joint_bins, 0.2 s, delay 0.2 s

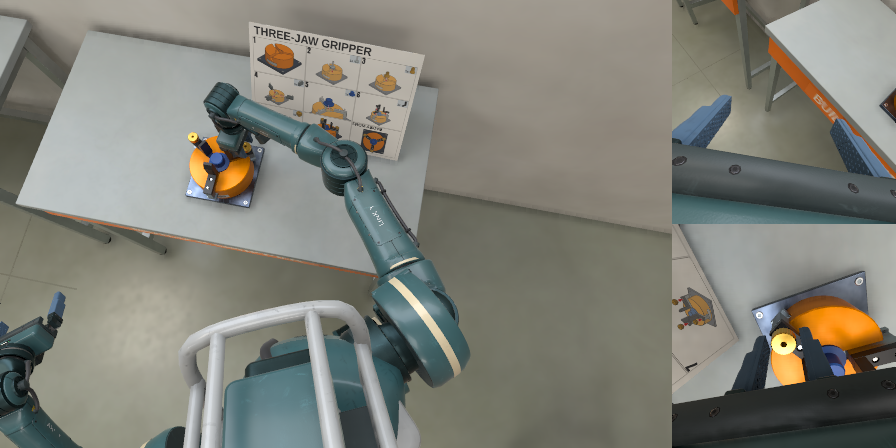R joints 80 13 -86 40 -97 84 168, 627 -167 113, 0 0 -100, -63 78 0, 34. L joints 10 41 16 122 -135 85 7, 488 384 239, 74 -6 -67, -8 -100 0, 110. Torso joints 492. Base. Camera 108 -102 1079, 22 -14 -97, -56 -83 -1

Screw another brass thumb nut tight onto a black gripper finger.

129 128 126 128 129 127 50 79 128 128 128 128 128 128 128 255 128 128 128 128
